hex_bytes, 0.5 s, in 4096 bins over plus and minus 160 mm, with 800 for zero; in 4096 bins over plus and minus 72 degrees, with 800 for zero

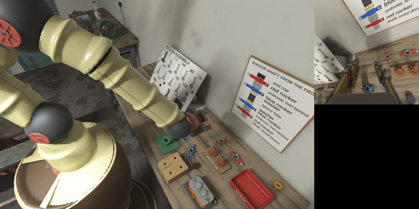R 166 576 465, 47 67 58, 40 42 -81, 45. Base. Camera 750, -5 70 71, 100 7 0

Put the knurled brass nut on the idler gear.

A4BD9B81070F7BF765A7D800800800
